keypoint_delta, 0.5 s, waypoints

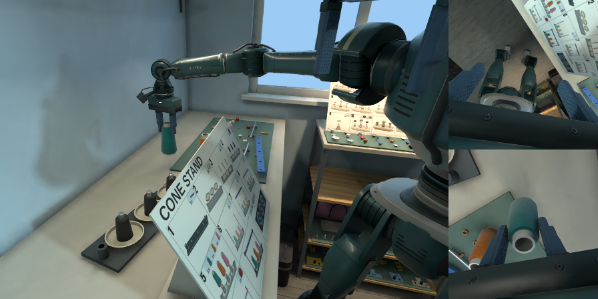R -194 331 863, 1 100 2, -88 0 47, 44. L 160 38 305, 0 100 0, -46 0 89, 110. Base. Camera 1295, 1 42 91, 100 -3 0

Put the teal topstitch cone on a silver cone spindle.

R458471304491500502502499497 L500500500 B500500500
